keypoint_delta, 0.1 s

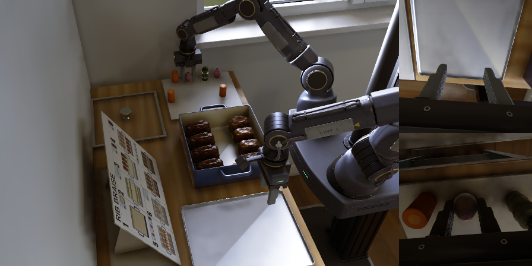R -47 1052 1471, 0 100 0, 98 0 21, 32. L 187 893 718, 0 100 0, -21 0 98, 53. Base. Camera 1946, 0 68 73, 100 0 0

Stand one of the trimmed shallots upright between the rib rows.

R500491500505500502495500500 L500500500 B500500500
